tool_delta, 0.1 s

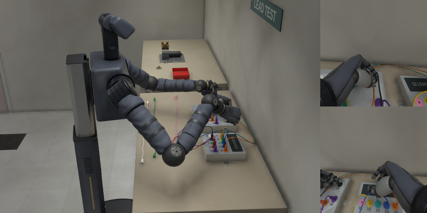R 328 836 1601, 11 78 62, 98 0 -18, 11, tips 15 29 124, 15 65 125, 6 44 74, -10 40 66, -21 39 60. L 351 920 1807, 20 70 -68, -96 1 -28, 0, tips 16 -39 123, 17 -55 125, 6 -44 71, -10 -40 63, -21 -40 57. Base. Camera 1008, -1 43 90, 100 2 0

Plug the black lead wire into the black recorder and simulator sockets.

R500500501t500500500i499500500m500500500r500500500l500500500 L490500507500500500500t501486495i502514494m500500498r500500498l500500498 B500500500
